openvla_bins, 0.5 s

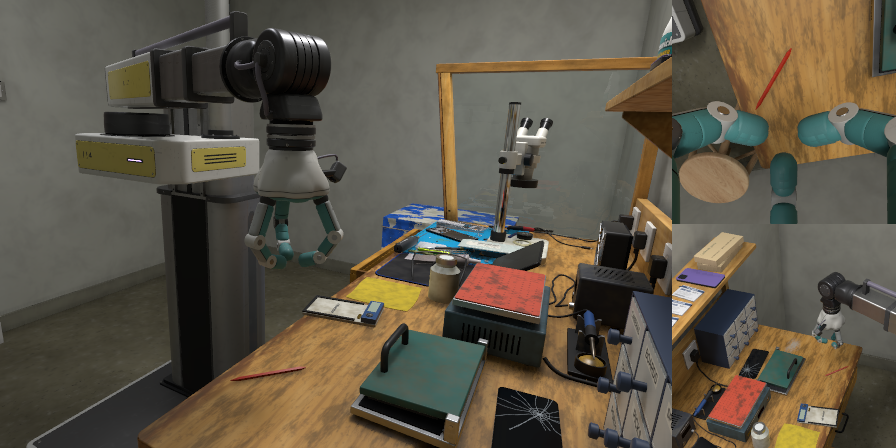R -59 53 543, -3 97 23, 35 23 -91, 22, tips 0 -20 132, 16 9 132, -16 9 132. Camera 341, 4 -97 -24

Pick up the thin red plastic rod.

127 166 137 128 128 128 41 128 128 128 128 128 128 128 128 128
